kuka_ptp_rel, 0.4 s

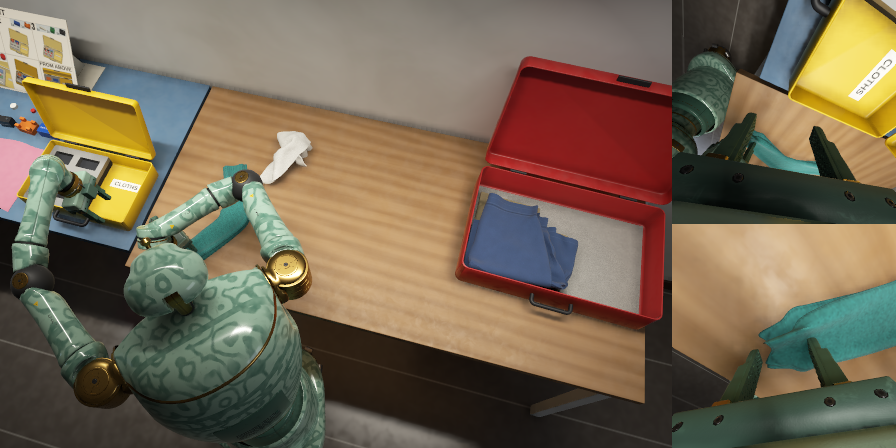R joints 98 12 -95 104 -140 119 42, 446 -28 19, 4 -19 -98, 18 -97 19, 56. L joints 109 15 -79 53 145 -125 -41, 635 103 171, -15 -22 -96, 82 -57 0, 66. Torso joints 192. Base. Camera -325 -123 1457, 38 -22 -90, -54 -84 -2

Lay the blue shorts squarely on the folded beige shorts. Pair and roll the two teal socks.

R: PTP_REL {A1 0.01, A2 0.78, A3 -0.12, A4 0.71, A5 -0.25, A6 -0.26, A7 0.09}
R: GRIP(44.7)
L: PTP_REL {A1 0.04, A2 -0.14, A3 -0.03, A4 -0.14, A5 0.01, A6 -0.03, A7 0.02}
